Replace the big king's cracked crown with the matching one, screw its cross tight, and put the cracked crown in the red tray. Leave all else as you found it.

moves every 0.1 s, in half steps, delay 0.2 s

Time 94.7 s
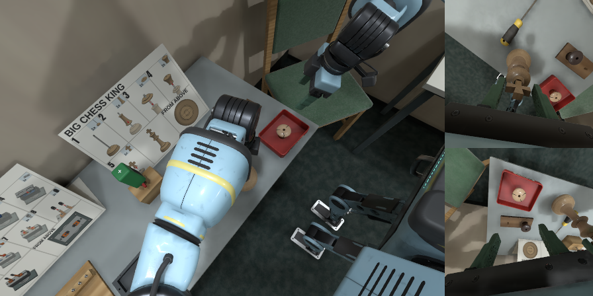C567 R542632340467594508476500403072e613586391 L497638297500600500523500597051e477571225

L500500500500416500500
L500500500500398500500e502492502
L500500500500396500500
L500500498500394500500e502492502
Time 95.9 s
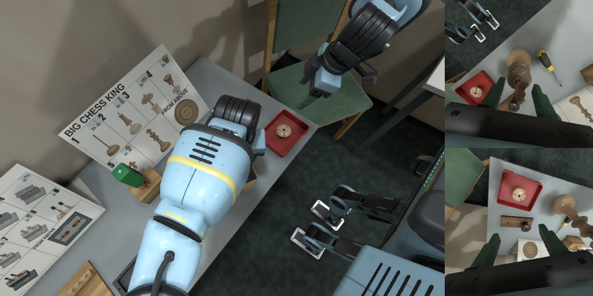C567 R542632340467594508476500403072e613586391 L498638297500600500400500492051e478566225

L500500500500394500500
L500498500500394502500e502490502
L500500500500400502500
L500502500500438500500
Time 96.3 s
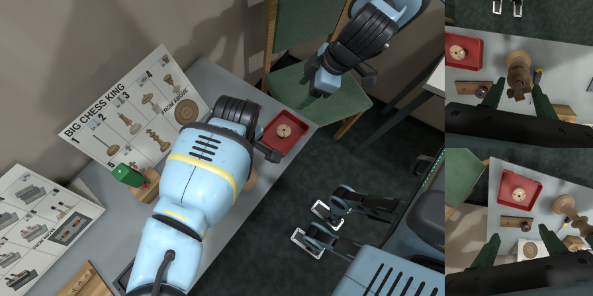C567 R542632340467594508476500403072e613586391 L498638297500600500435500424051e479563226

L500500500500478500500
hold
L500500500500500500473
hold
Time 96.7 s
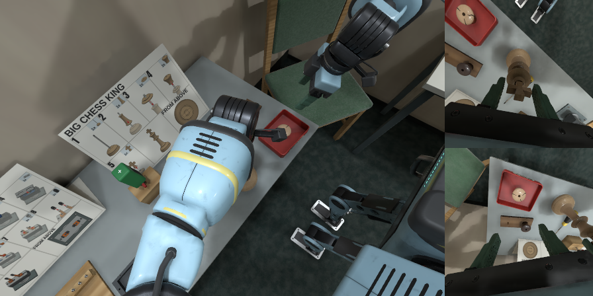C567 R542632340467594508476500403072e613586391 L498638297500600500477500403051e479562226

hold
hold
hold
hold
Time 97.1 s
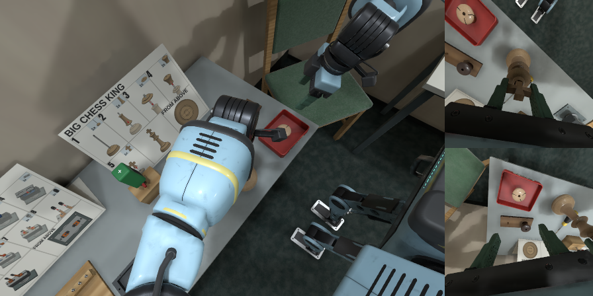C567 R542632340467594508476500403072e613586391 L498638297500600500477500403039e479562226

L500502500500542500500
L500502500500584498500
L500504502500600498500e494514497
L500504502500602498500
L500504502500600498500e493520495
